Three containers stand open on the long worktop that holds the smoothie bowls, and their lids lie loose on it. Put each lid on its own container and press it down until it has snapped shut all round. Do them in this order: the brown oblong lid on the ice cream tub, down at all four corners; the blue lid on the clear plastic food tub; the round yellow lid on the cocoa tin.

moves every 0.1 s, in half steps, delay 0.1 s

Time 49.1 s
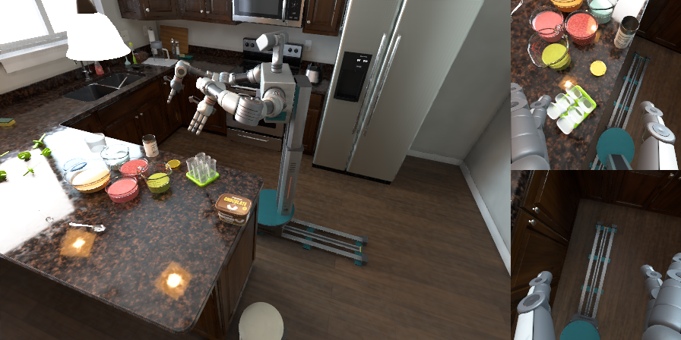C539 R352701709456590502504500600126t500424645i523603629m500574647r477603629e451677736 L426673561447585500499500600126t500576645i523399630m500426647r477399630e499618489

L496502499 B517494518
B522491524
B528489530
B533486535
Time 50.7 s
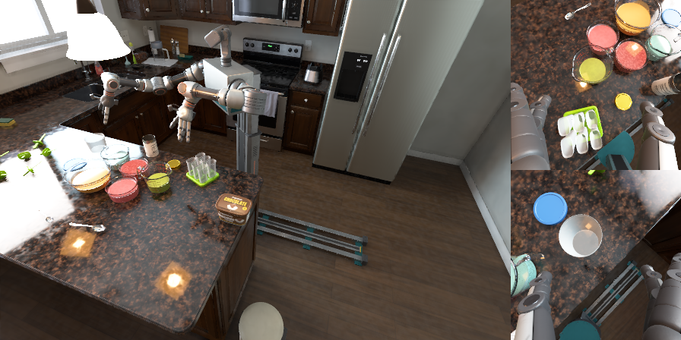C539 R262702620462590478450500587126t500424645i523603629m500574647r477603629e336677698 L405674535455585472446500584126t500576645i523399630m500426647r477399630e504618511

B540445562
B535446561
B531447558
B527449555
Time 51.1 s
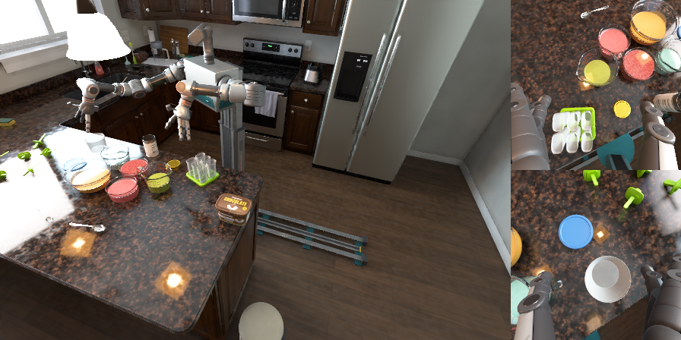C539 R247702591467590471434500575126t500424645i523603629m500574647r477603629e304677682 L403673536462585463431500572126t500576645i523399630m500426647r477399630e505618531

B523451552
B519455548
B516459544
B512464539
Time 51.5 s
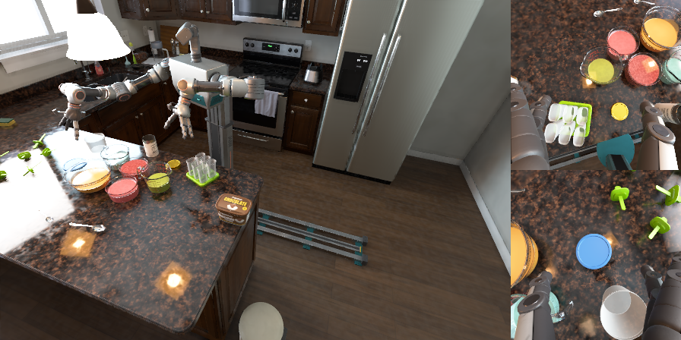C539 R240702570472590466423500564126t500424645i523603629m500574647r477603629e282677667 L403673539468585458420500561126t500576645i523399630m500426647r477399630e504618551

B509468533
B507474528
B505479522
B503485516
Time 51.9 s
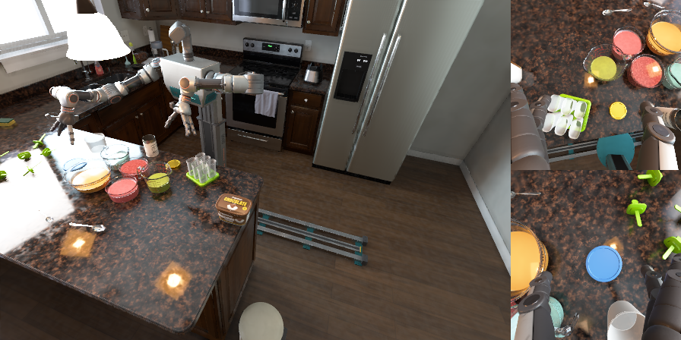C539 R240701558475590464417500556126t500424645i523603629m500574647r477603629e270677657 L405673543472585455415500552126t500576645i523399630m500426647r477399630e504618565

B502491510
B501496505
hold
hold
